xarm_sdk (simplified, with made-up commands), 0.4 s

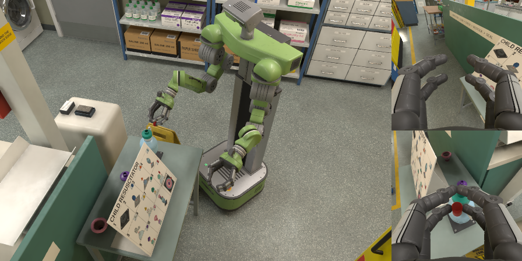R 554 -68 272, 82 25 -52, 29 -96 -1, 0, tips 18 -6 146, 18 7 146, -18 16 146, -18 -16 146. L 586 443 358, 93 24 -27, 24 -97 0, 29, tips 19 23 146, 18 -22 146, -18 -23 146, -18 23 147. Base. Camera 1048 919 1392, -41 -53 -74, -80 61 0
right.set_servo_cartesian([554.4, -68.0, 271.8, -179.1, -58.9, 16.0])
right.set_gripper_position(0)
right.move_thumb(18.1, -6.3, 145.6)
right.move_index(18.4, 6.6, 146.1)
right.move_middle(-18.4, 16.0, 146.3)
right.move_ring(-18.4, -15.6, 146.2)
left.set_servo_cartesian([586.4, 443.0, 357.9, 179.9, -74.1, 14.3])
left.set_gripper_position(198)
left.move_thumb(18.5, 22.9, 146.5)
left.move_index(18.4, -22.5, 146.5)
left.move_middle(-18.4, -23.0, 146.2)
left.move_ring(-18.4, 22.8, 146.6)
base.move(0.0, 0.0, 0.0)

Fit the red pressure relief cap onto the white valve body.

right.set_servo_cartesian([572.5, -100.6, 255.1, -179.1, -58.8, 15.0])
right.move_thumb(18.1, -3.8, 144.3)
right.move_index(18.4, 3.0, 144.7)
right.move_middle(-18.4, 11.6, 144.5)
right.move_ring(-18.4, -11.5, 144.5)
left.set_servo_cartesian([586.7, 443.0, 357.7, 180.0, -74.1, 14.2])
left.set_gripper_position(200)
left.move_thumb(18.5, 22.4, 146.0)
left.move_index(18.4, -22.4, 146.4)
left.move_middle(-18.4, -23.5, 146.0)
left.move_ring(-18.4, 22.7, 146.7)
base.move(0.1, 0.2, 0.0)
